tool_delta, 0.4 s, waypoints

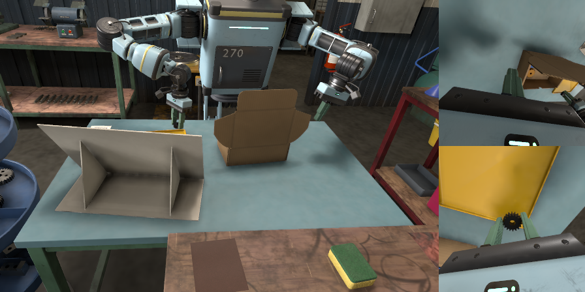R -144 560 1043, -8 99 -8, -68 0 73, 38. L 397 451 947, -30 95 -7, -92 -31 -23, 0. Base. Camera 627, 3 53 84, 100 -6 0

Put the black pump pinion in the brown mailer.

R481456449504500469490 L500500500500500500500 B500500500
